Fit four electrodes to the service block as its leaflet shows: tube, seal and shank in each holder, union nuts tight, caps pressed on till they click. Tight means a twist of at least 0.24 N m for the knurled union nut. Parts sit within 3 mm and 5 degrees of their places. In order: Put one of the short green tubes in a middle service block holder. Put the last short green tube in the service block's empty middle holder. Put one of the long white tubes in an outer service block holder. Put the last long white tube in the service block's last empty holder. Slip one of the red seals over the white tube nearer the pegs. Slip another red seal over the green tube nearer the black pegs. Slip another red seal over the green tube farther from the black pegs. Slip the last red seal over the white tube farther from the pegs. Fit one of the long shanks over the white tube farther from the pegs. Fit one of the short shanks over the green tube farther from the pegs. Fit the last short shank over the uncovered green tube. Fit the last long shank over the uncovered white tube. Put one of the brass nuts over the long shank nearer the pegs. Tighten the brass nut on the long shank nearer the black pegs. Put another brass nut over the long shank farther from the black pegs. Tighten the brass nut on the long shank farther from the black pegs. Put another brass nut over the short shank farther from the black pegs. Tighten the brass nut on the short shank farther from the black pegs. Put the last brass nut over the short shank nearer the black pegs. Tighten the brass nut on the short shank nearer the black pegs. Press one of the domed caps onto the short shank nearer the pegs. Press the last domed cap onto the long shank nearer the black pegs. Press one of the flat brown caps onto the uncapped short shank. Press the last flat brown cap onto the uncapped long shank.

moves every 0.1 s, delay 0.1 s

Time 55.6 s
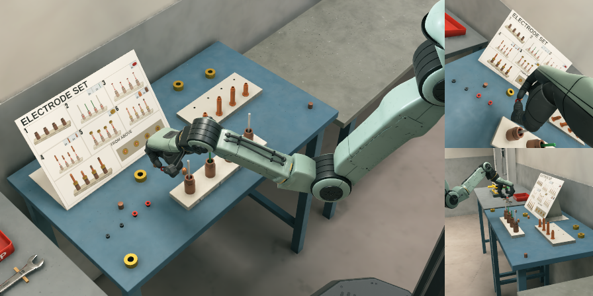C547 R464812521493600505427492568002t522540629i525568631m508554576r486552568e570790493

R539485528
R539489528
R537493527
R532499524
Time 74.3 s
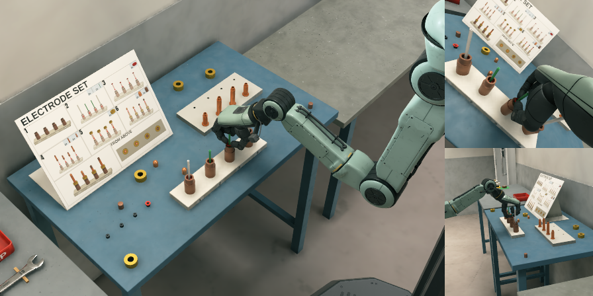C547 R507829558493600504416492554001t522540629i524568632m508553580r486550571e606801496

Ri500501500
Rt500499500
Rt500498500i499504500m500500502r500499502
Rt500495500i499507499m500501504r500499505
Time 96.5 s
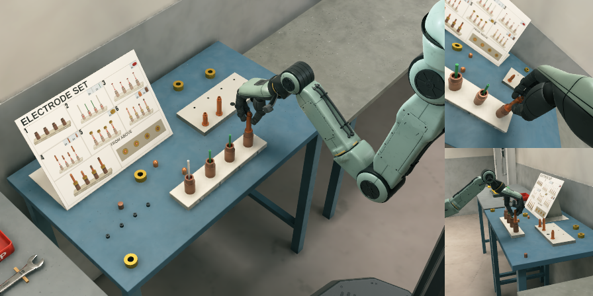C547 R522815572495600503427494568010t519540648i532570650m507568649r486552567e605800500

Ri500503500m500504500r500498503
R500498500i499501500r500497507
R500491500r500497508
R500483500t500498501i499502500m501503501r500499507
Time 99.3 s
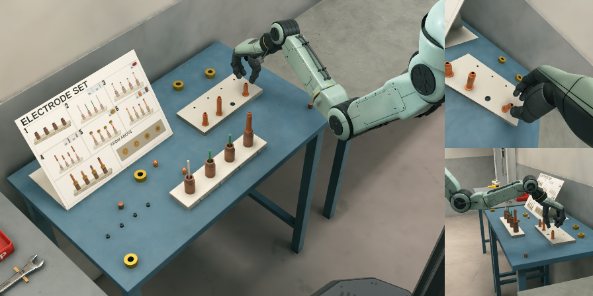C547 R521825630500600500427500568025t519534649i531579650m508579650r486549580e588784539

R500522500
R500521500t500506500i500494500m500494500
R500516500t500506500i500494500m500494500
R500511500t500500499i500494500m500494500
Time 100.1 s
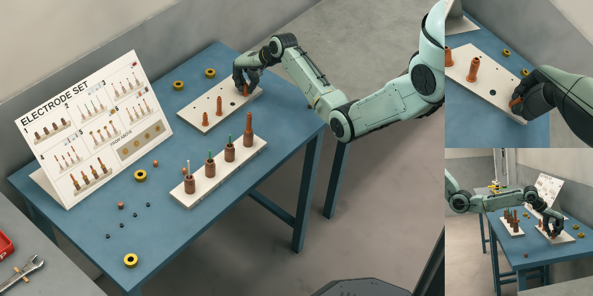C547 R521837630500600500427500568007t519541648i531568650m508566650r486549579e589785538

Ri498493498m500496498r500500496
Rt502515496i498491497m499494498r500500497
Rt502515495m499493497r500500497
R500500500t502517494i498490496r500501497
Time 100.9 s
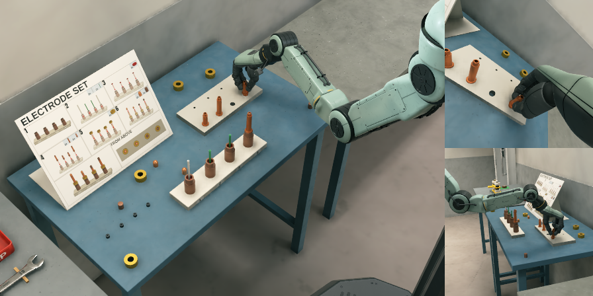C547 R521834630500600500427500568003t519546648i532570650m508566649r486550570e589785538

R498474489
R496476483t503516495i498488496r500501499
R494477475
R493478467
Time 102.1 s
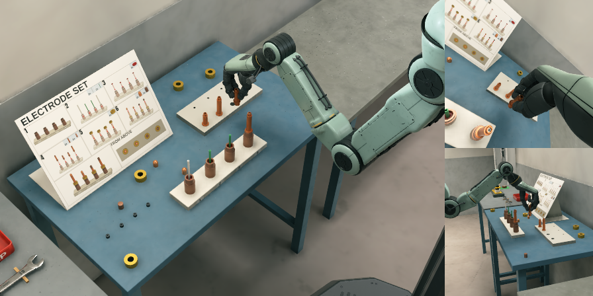C547 R513807588500600501427499569002t519547648i532571651m507566649r486551567e590794517

R491489454
R491490455
R492494461
R493497468
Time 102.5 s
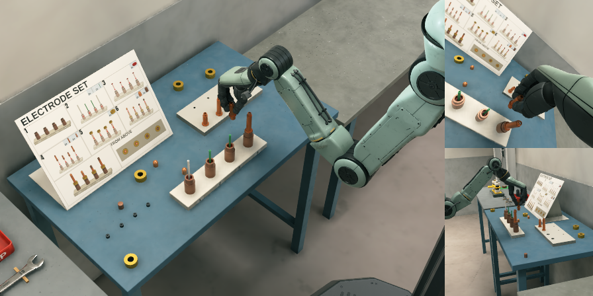C547 R509803567500600501427499569003t519546648i531571651m507566649r486551567e591796508

R495501477
R497503487i497486494m500497498
R498502494
R500501498
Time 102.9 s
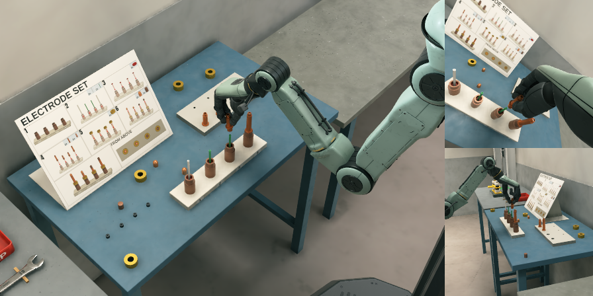C547 R507803557500600500427500568002t519546648i531571651m507566649r486551567e591797504

hold
hold
R502503499499500502500
R504507498499500504500
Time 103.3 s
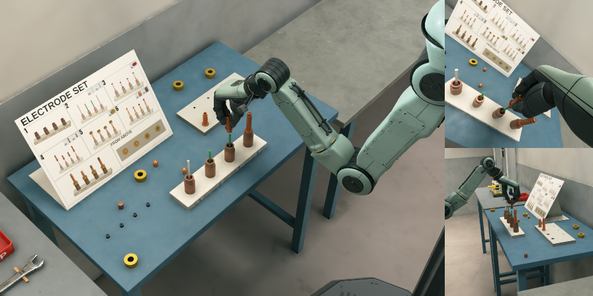C547 R507803556500600500427500568003t519546648i531571650m507566649r486551567e592797504

R504508499500500505500
R503508500500500504500
R501512500
R500517500500500501500
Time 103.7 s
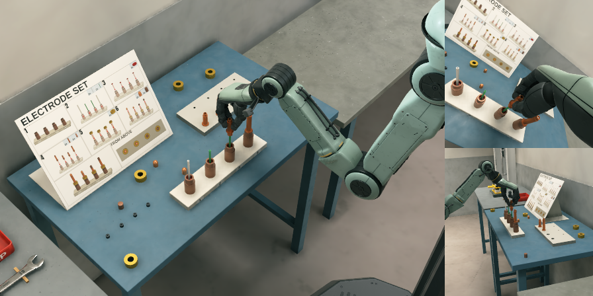C547 R509806556494600499427496568003t519546648i531571650m507566649r486551567e597799501

R500521500
R500522500
R501520499m500498500
R501516500
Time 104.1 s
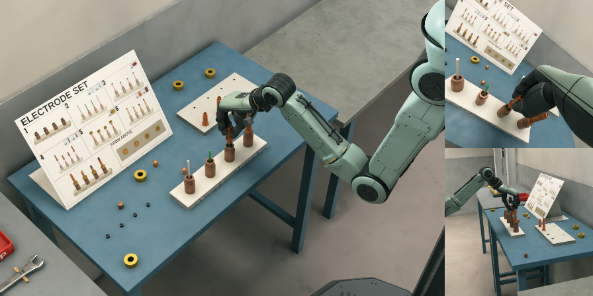C547 R508815556493600499427496568003t519546648i531571650m507566649r486551567e602800499

R500512500
R500508500
hold
hold
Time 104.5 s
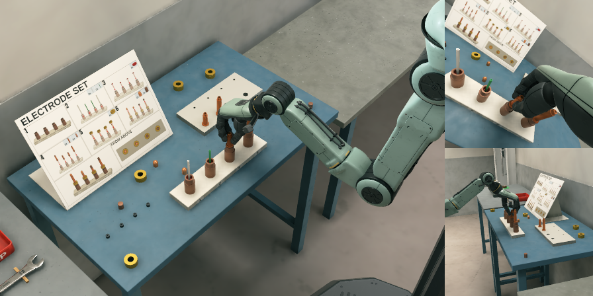C547 R509821556493600499427496568003t518546648i531571650m507566649r486551567e604801497

hold
Rt503514495
R500501500t501507498i499493498m500499499
Rt500499500i500501500m500501500
hold
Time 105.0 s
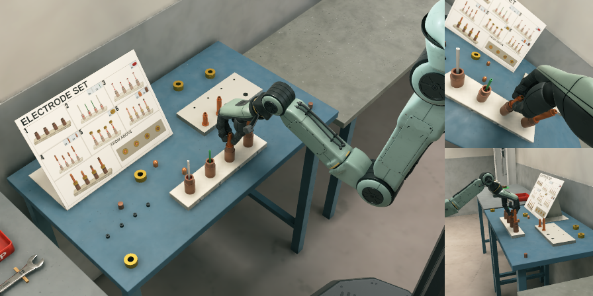C547 R509821556493600499427495568003t518546648i531571650m507566649r486551567e604801497

hold
Rt500499500i499500500m500502501
Ri500501500
Rt500494499i500505499m500507500r500499501
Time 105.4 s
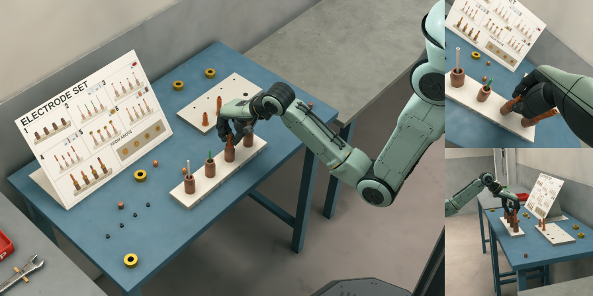C547 R509821556493600499427495568007t518544649i531573651m507567649r486551567e604801497

Rt501493500i500505499m501509500r500498506
Rt501495500m501506500r500497508
Ri500499500m501502500r500498508
R500494500i500497500m500499500r500500506
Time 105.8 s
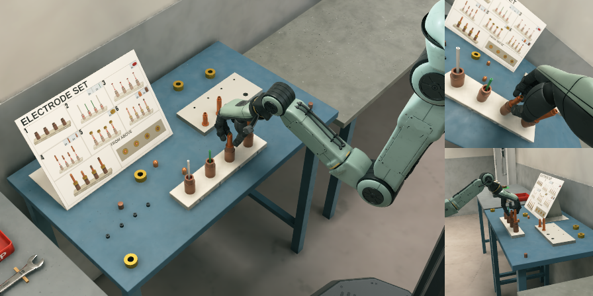C547 R509821556493600499427496568020t519538648i531578650m508575650r486549573e604801497

R500486500t500498500i500499500m500501500
R499479500t500496500i500503500m500504500r500500502
R499474501i500503500
R497477505500499499500m500502500
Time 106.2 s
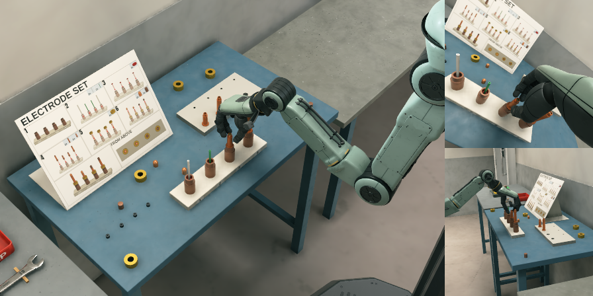C547 R508816556493600499427495568022t519536648i531577650m508577650r486549579e602800498

R494484512500497499500
R490493521500495499500
R485500528500493499500
R481507535500491498500
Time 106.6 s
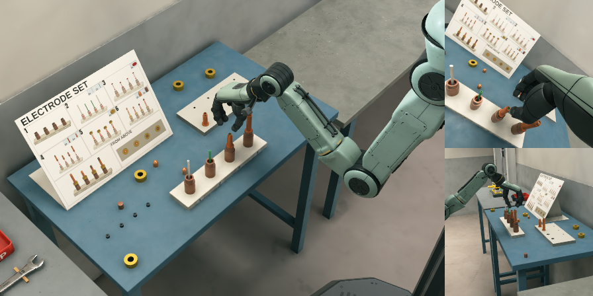C547 R506808561494600499424496565026t519534648i531579650m508579650r486548579e595798504

R479513540501489498500
R477517543501488498500
R477519544501489498500
R480519539501490499500
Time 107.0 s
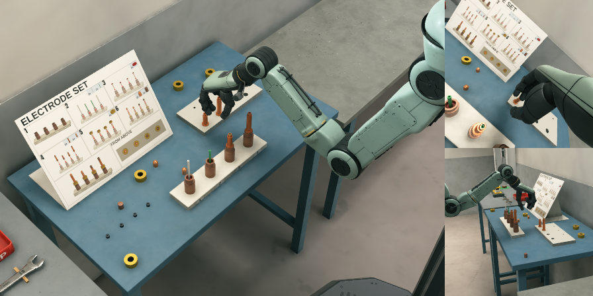C547 R497814578498600499414499552026t519534648i531579650m508579650r486548579e585793516

R484518532502492500500
R488515523502494500500
R493513513
R497509505501499501500
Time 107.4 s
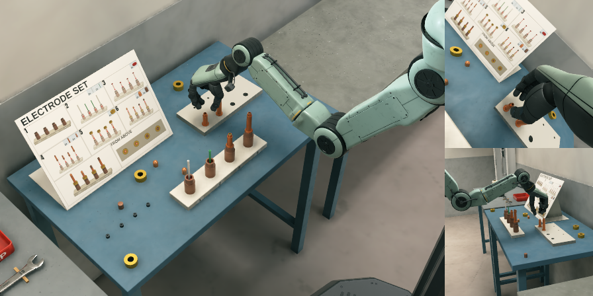C547 R489822593501600499408501540026t519534648i531579650m508579650r486548579e578786527

hold
hold
R500500500
hold
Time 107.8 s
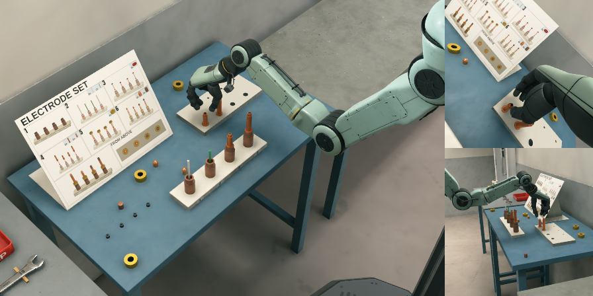C547 R488824594500600500408500539026t519534648i531579650m508579650r486548579e578786528

R500503500
R500508500
R500515500t500503500i500497500m500497500
R500520500t500504500i500496500m500495500
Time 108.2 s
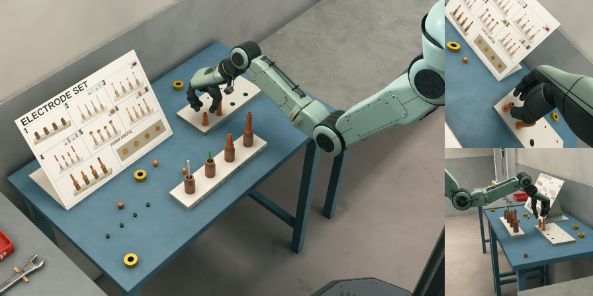C547 R488826594500600500408500539026t519534648i531579650m508579650r486548579e578786528

R500521500t500504500i500496500
R500518500t500503500i500496500m500495500
R500514500t500503500i500496500m500495500
R500509500t500503500i500495500m500495500
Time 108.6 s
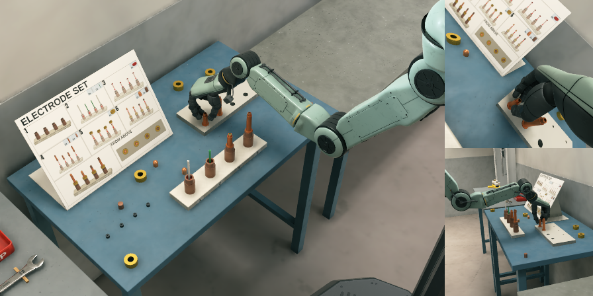C547 R488835594500600500408500539015t519539648i531573650m508572650r486548579e579787527

R500504499t500503500i500495500m500495500
R500501500t500503500i500495500m500495500
Rt500499500i500497500m500499500
Rt501506499i499498499m500498499r500500499
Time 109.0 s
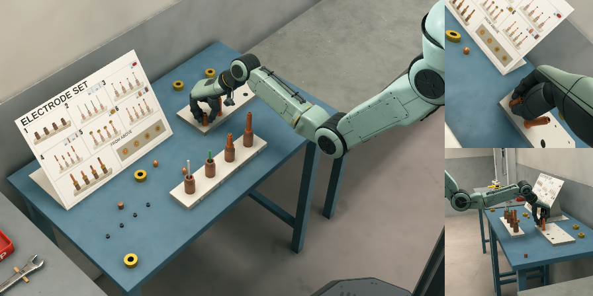C547 R488837594500600500408500539008t519540649i531568650m508567650r486548579e579787526

Rt502513496i498495498m499495497r500500496
Rt502518494i498493497m499493496
Rr500500496
R500496500i498490496m500493497r500500497
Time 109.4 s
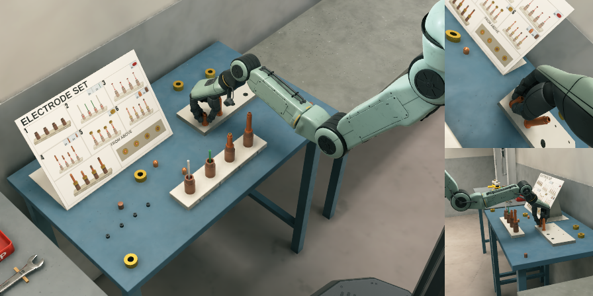C547 R488837594500600500408500539004t520543648i531568650m507566649r486548576e579787526

R500489500r500500497
R500482498r500501497
R500478496r500501497
R500476489500501500500
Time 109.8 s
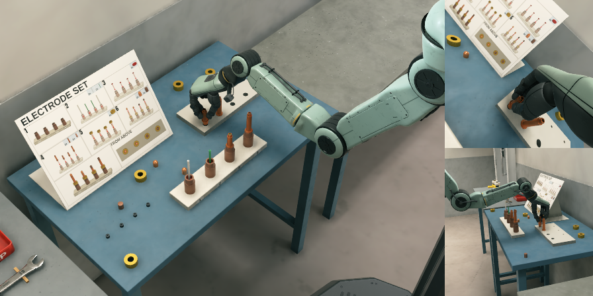C547 R488831594500600500408500539004t520543648i531568650m508566649r486549572e579787526

R501475481500502500500t501515495r500501497
R502476472500503500500
R503476464499504499500
R503476459499505499500r500502499
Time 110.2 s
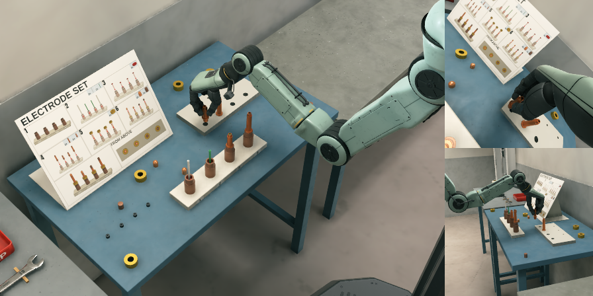C547 R489820584499600501410499543004t519543648i531568650m508566649r486550568e580789522

R503477458500506500500
R503479457499507500500
R503480456499508499500
R502481456499507499500
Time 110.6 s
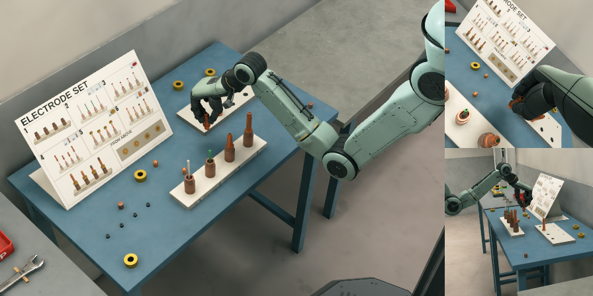C547 R491810565499600500415499552004t519543648i531568650m508566649r486552568e583793513

R502483456499506499500
R503486460499505499500
R503489466499504499500
R501494475500503499500
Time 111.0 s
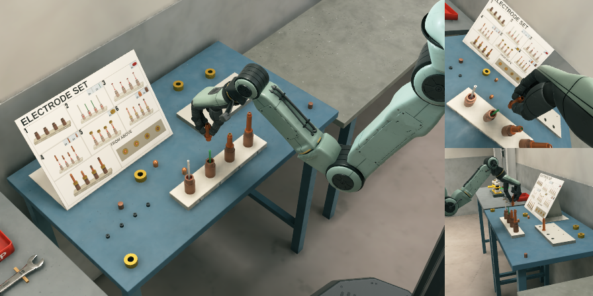C547 R492803547500600500420499560004t519543648i531568650m508566649r486552568e584795505

R501500484
R501503492499501500500
hold
hold
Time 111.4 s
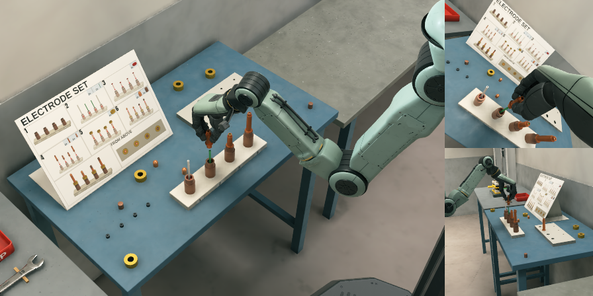C547 R493803541500600500421500562004t519543648i531568650m508566649r486552568e585796501

R500500500
R500504499
R501507499501500502500
R502508499
R502509499500500502500
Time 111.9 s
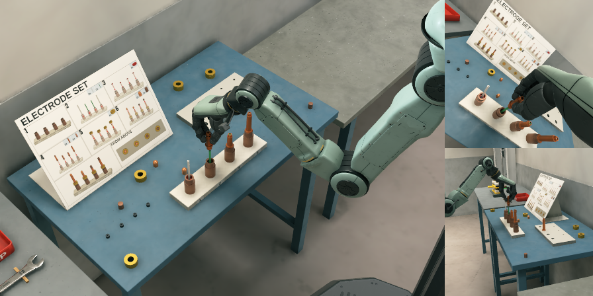C547 R493805541499600500421499562004t519543648i531568650m508566649r486552568e587797500

R501512500
R500516500
R500520500t500515496m500494498
R500523500
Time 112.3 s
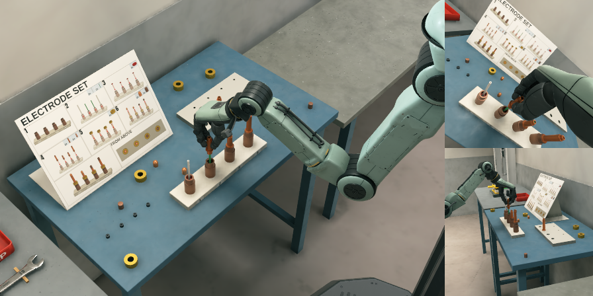C547 R493810541497600500421498562004t519543648i531568650m508566649r486552568e591798499

R500521500
R501517500
R501512500
R500507500
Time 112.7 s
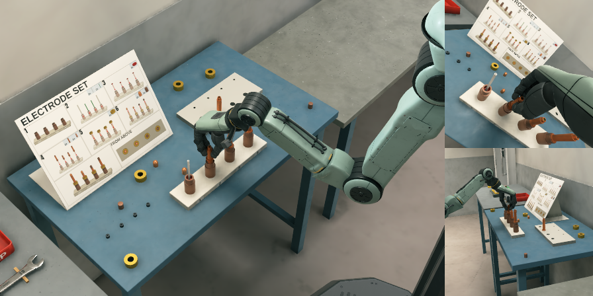C547 R493820541497600500421498562004t518543648i531568650m508566650r486552568e595799498

hold
R500501500
hold
hold
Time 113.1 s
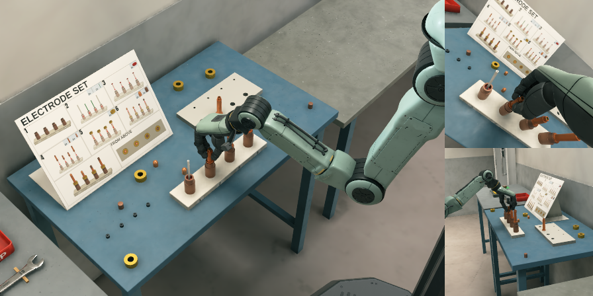C547 R493821541497600500421497562004t518543648i531568650m508566650r486552568e595799497

hold
Rt502511496i499493498m500495497
Rt501504499i500498499m500498499
Rt500499500i500501500m500501500
R500501500
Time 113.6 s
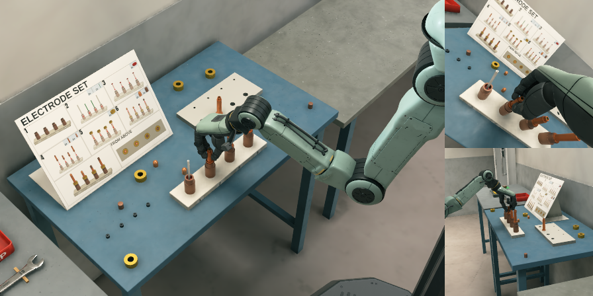C547 R493821541497600500421497562005t518543648i531568650m508566650r486552568e596799497

Ri499501500m500501500
Rt500499500m500501500
Rt500497500i500503500m500504500
Rt500495500i500505500m500508500r500498503
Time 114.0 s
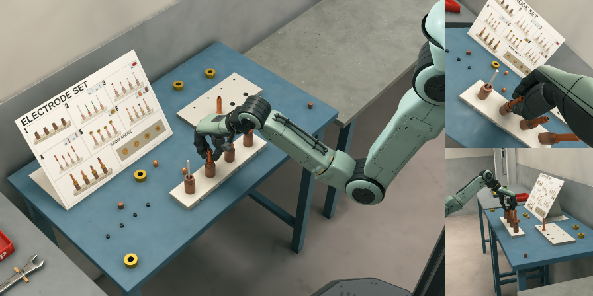C547 R493821541497600500421497562009t518541649i531570650m508568650r486552568e596799497

Rt501496500i500505500r500497507
Rt501499500i500502500m500503500r500497508
R500499500r500499507
R500492500r500500505
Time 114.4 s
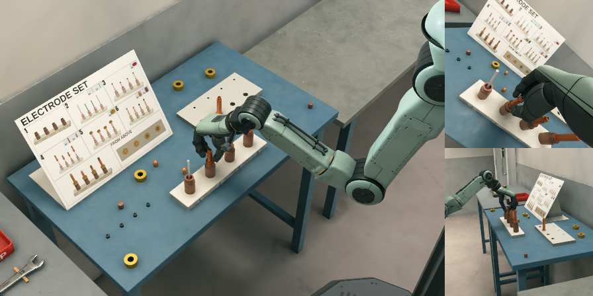C547 R493822541497600500421497562019t519537649i531575650m508575650r486549574e596799497

R500484500t501498500i500502500m500502500r500500503
R500476500t501496500i500504500m500504500
R500473502
R500477508t500498500
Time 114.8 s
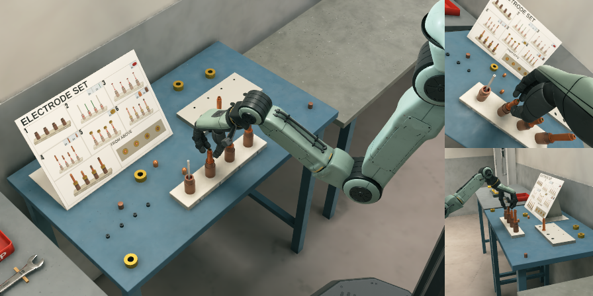C547 R493815541497600500421497562022t520535649i531577650m508577650r486549579e593799498

R501485516
R502491527
R504495535500501499500
R504499543500502499500
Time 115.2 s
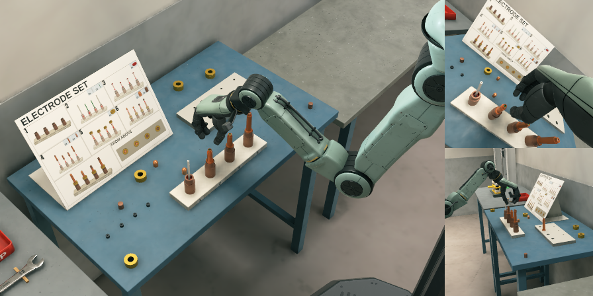C547 R494808548497600500421497562026t520534649i531579650m508579650r486549579e589797502

R505502547500502499500
R505504549500502500500
R505506550501502500500
R505507549501503499500
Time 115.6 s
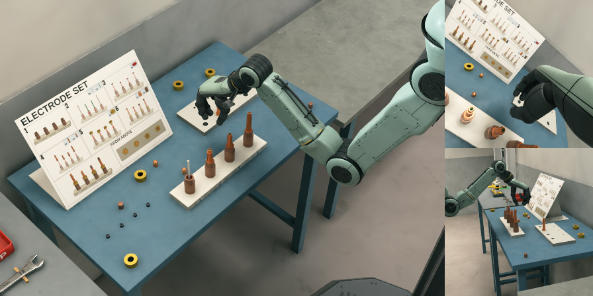C547 R496808568498600500423499564026t520534649i531579650m508579650r486549579e585794511

R505507549
R505508548500502500500
R505509546500502500500
R504510540501502500500
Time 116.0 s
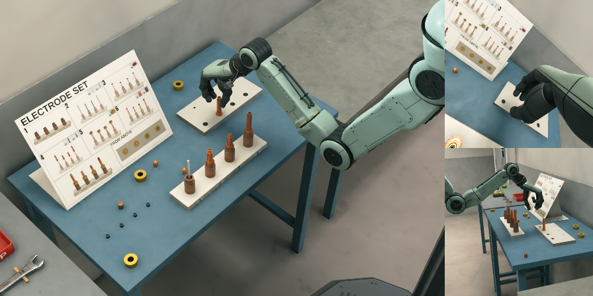C547 R498812590499600499425500566026t520534649i531579650m508579650r486549579e582790521

R503510531
R502509520501501500500
R501508511
R500505505501501500500
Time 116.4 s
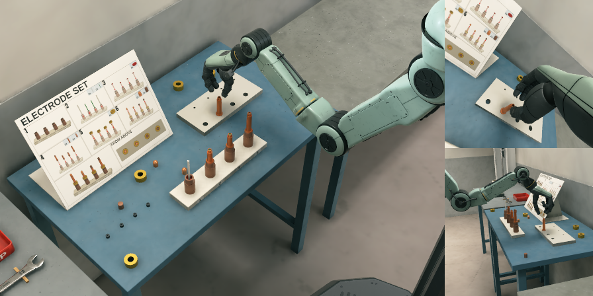C547 R499816604500600499426501568026t520534649i531579650m508579650r486549579e580787528

hold
hold
hold
R500504500
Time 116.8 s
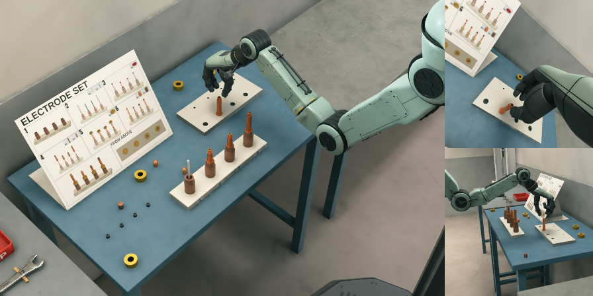C547 R499817606500600500427500568026t520534649i531579650m508579650r486549579e580786529

R500510500t500502500i500498500m500499500
R500518500t500505500i500495500m500495500
R500522500i500495500
R500521500t500504500i500495500m500495500
